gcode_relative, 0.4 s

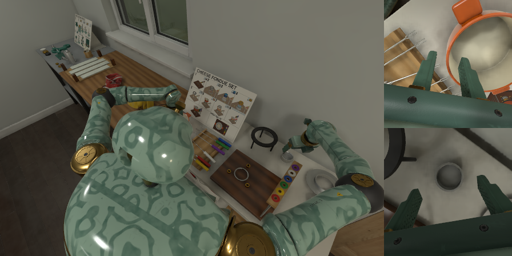R 641 -360 98, 23 14 -96, 50 -86 0, 82. L 512 236 115, -1 0 -100, 87 50 -1, 34. Base. Camera -14 -175 824, 57 34 -75, 47 -88 -4

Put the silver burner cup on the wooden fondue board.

T1 G91 G1 X0.5 Y-0.1 Z-28.2 A0.2 B-0.2 C0.0 S82.0
